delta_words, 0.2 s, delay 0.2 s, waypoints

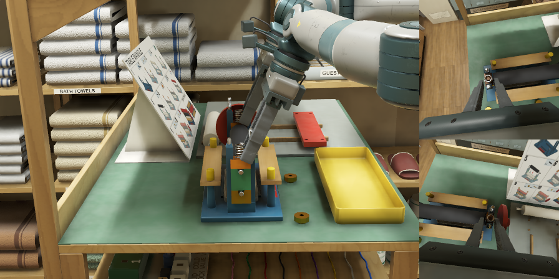R 70 367 1298, -42 91 2, 4 0 100, 30. L 60 367 1049, -42 91 1, 4 0 100, 31. Base. Camera 504, -1 31 95, 100 4 0

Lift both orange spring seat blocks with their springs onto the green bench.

R left 1 down 2 tipaway 0 L left 2 down 3 tipaway 0 B500500500
